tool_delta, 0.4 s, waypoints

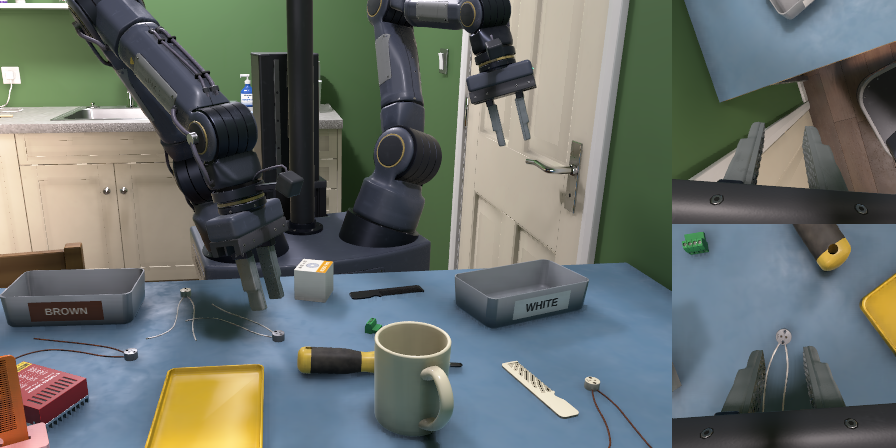R -92 342 769, 23 97 -12, -46 0 -89, 32. L 314 182 1098, 24 94 -25, -91 31 28, 32. Base. Camera 1304, 0 30 95, 100 0 0

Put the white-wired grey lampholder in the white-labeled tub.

R501499550500500500498 L500500500 B500500500
